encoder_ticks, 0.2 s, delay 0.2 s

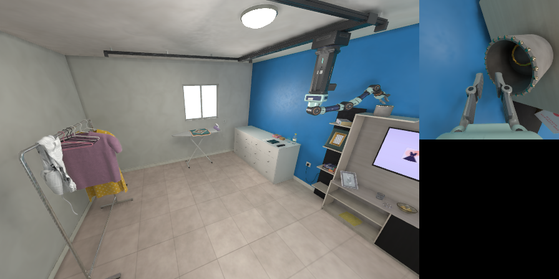R joints 38 92 45 -1 -87 -89, 598 -477 1734, 58 -48 -66, -51 42 -75, 25. Torso joints 604. Base. Camera -1996 -683 1938, 53 77 -36, 82 -57 -2
2483,3092,2556,2037,1053,1033,25,604,0,0,2048

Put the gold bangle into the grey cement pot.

2482,2996,2892,2035,903,1031,72,604,0,0,2048
